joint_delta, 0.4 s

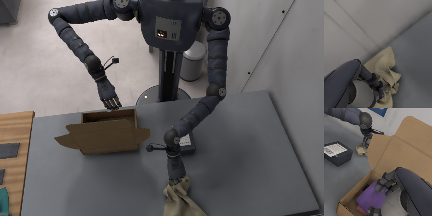R joints 63 74 -80 127 64 -34 33, 451 -180 192, 2 30 -95, 85 50 18, 36, tips 15 22 124, 21 72 125, 4 72 125, -13 73 122, -28 75 109. L joints 56 13 -58 56 12 -67 64, 734 153 80, 10 5 -99, -92 -37 -11, 0, tips 12 -40 124, 22 -47 125, 5 -52 125, -12 -47 122, -28 -49 109. Torso joints 799. Base. Camera 1000 132 1196, -49 -8 -87, -20 98 3

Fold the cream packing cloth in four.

R499500500499500501499501t500500500i500500500m500500500r500500500l500500500 L506578500639526458473500t507468483i496518491m500509495r500499500l500500500 B500500500
